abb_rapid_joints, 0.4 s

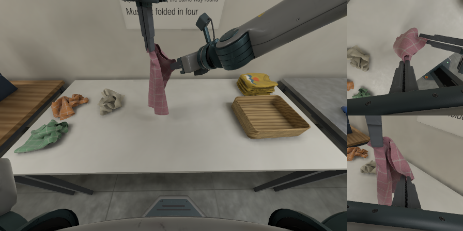R joints 140 26 -133 132 28 -34 -66, 608 -2 341, 69 54 -49, 62 -79 0, 2. L joints 125 21 -97 82 121 -100 30, 596 84 417, 0 0 -100, -53 -85 0, 2. Torso joints 653. Base. Head 0 49. Camera 133 0 575, 66 0 -75, 0 -100 0
T_ROB_R: MoveAbsJ [140.4,26.4,-133.3,131.6,27.6,-33.9,-66.1], vmax, fine, tool0;
T_ROB_R: g_MoveTo 2.4;
T_ROB_L: MoveAbsJ [124.7,20.7,-96.5,81.5,121.1,-100.3,30.1], vmax, fine, tool0;
T_ROB_L: g_MoveTo 2.2;
Set_torso [652.9];
Set_base [0.0,0.0,0.0];
Set_head [0.0,48.7];

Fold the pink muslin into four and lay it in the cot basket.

T_ROB_R: MoveAbsJ [136.4,35.5,-132.8,128.9,17.6,-19.3,-72.7], vmax, fine, tool0;
T_ROB_R: g_MoveTo 5.6;
T_ROB_L: MoveAbsJ [124.2,21.2,-95.7,81.7,121.1,-100.3,22.6], vmax, fine, tool0;
T_ROB_L: g_MoveTo 0.0;
Set_base [0.0,-0.2,0.0];
Set_head [0.0,48.6];
